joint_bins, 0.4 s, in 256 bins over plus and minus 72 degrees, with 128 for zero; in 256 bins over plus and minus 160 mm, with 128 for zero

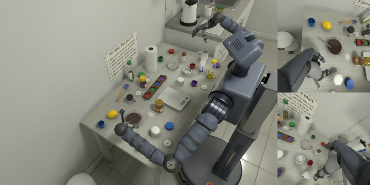R joints 16 80 16 119 73 -93 35, 440 -439 1108, 0 0 -100, 98 -21 0, 96, tips 15 -12 123, 21 106 124, 4 106 125, -13 107 122, -28 104 102. L joints 16 57 -4 88 86 -88 39, 471 383 890, -33 -72 -61, -78 -16 60, 16, tips 15 -25 124, 15 -69 125, 7 -43 74, -10 -40 66, -22 -39 60. Torso joints 679. Base. Camera -18 872 1957, 45 -51 -73, -80 -59 -7

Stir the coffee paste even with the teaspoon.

128 128 128 128 128 128 128 255 128 128 128 128 128 128 128 128 128 128 128 128 128 128 128 177 109 92 101 96 105 161 44 128 128 128 128 128 128 128 128 128 128 128 128 128 128 128 128 128 128 128
